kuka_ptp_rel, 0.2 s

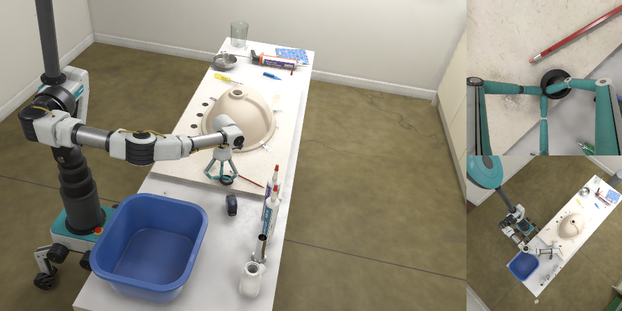R joints 97 9 -103 55 -82 80 -54, 667 40 7, 0 0 -100, 16 -99 0, 9, tips 0 -11 166, 10 5 167, -9 5 167. Torso joints 269. Base. Camera 888 -1200 1228, -11 75 -65, 98 20 7

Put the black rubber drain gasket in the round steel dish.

PTP_REL {A1 1.61, A2 0.32, A3 0.71, A4 0.55, A5 0.65, A6 1.64, A7 0.15}
GRIP(0.0)
SET_index({index_x 0.0, index_y 1.2, index_z -0.6})
